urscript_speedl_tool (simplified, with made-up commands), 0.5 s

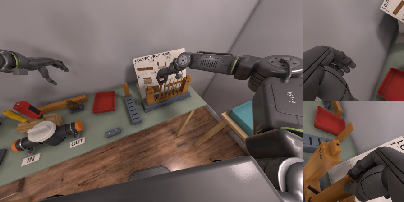R 62 429 478, -6 100 2, -93 -6 37, 0, tips 12 33 104, 20 45 106, 5 45 105, -9 35 47, -18 35 43. L -411 291 368, 5 98 17, -25 18 -95, 66, tips 12 0 104, 18 -78 106, 3 -79 105, -11 -79 102, -23 -80 90. Base. Head -10 52. Camera 1432, 0 79 61, 100 0 0

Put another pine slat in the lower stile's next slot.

right: speedl(in_tool([-0.001, -0.004, 0.027, 0.00, 0.00, 0.00]), a=5)
right: rq_move(255)
right: set_thumb([0.000, 0.000, 0.000])
right: set_index([0.000, 0.000, 0.000])
right: set_middle([0.000, 0.000, 0.000])
right: set_ring([0.000, 0.000, 0.000])
right: set_little([0.000, 0.000, 0.000])
left: speedl(in_tool([0.000, 0.000, 0.000, 0.00, 0.00, 0.00]), a=5)
left: rq_move(47)
left: set_thumb([0.000, 0.000, 0.000])
left: set_index([0.000, 0.000, 0.000])
left: set_middle([0.000, 0.000, 0.000])
left: set_ring([0.000, 0.000, 0.000])
left: set_little([0.000, 0.000, 0.000])
set_base([0.000, 0.000, 0.000])
set_head([0.00, 0.00])
